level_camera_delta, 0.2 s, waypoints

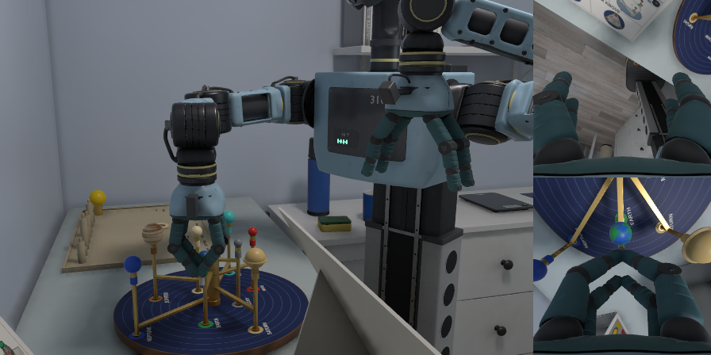R -106 301 765, 0 100 1, 100 0 -5, 0, tips 19 -5 131, 19 6 131, -19 5 131, -19 -6 131. L 207 141 699, 0 100 0, -70 0 71, 112, tips 19 66 131, 19 -66 131, -19 -66 131, -19 66 131. Base. Camera 448, 0 21 98, 100 0 0

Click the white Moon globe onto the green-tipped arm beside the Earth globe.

R498515500499500500500t500507497i500490497m500491496r500509496 L499500499500500500500 B500500500
